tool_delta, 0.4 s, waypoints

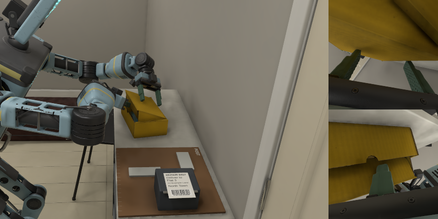R -108 625 1324, 52 52 68, -78 -3 62, 0. L -9 620 1365, 20 57 -80, 78 40 48, 84. Base. Camera 717, 3 43 90, 100 -8 0

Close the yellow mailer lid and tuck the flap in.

R491501482500499499500 L508500506498501509499 B500500500
